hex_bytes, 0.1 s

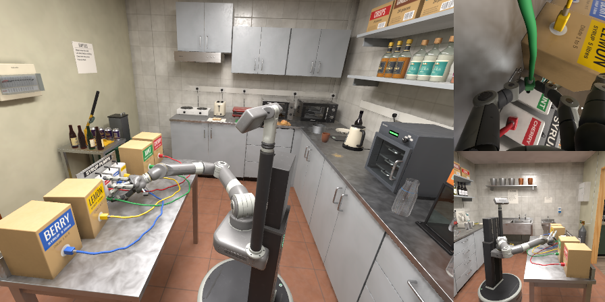R -572 673 956, -73 27 -62, 1 -91 -41, 14, tips 0 -19 175, 30 124 157, 0 18 178, -30 126 156. Base. Camera 736, 2 37 93, 100 -4 0

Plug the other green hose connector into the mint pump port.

7BC8018227F98377FCFFF800800800800800800800800800800800800800800800
